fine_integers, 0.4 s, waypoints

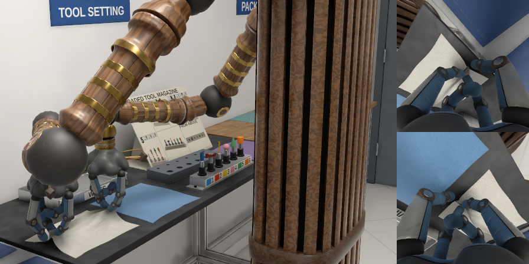R 478 89 44, -1 0 -100, 1 100 0, 0, tips 0 -39 179, 10 0 177, 0 -26 113, -9 0 177. L 481 295 45, 1 0 -100, 1 100 0, 0, tips 0 40 179, 8 -1 176, 0 26 113, -11 0 178. Base. Camera -569 1227 648, 52 -82 -24, -84 -54 0
47837,8924,4447,-112,-31318,3,0,0,-3946,17905,993,-31,17743,-22,-2568,11326,-880,-5,17660,48057,29454,4535,137,31304,-50,0,0,4008,17865,807,-64,17581,-3,2596,11315,-1109,-7,17779,0,0,0

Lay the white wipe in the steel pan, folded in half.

47824,8988,6040,-105,-31309,9,0,0,-3924,17941,131,-29,17259,-24,-2582,11322,-64,-8,17185,48084,29423,6012,142,31432,-39,0,0,4000,17867,152,-34,17237,-3,2588,11283,-79,-12,17194,-1,2,1
